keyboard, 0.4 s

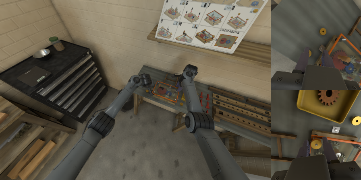R 375 643 454, 0 100 0, -8 0 -100, 36. L 112 623 466, 22 86 45, 97 -26 2, 35. Base. Head 0 56. Camera 708, 0 83 56, 100 0 0

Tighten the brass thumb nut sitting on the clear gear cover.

R> d1 q52
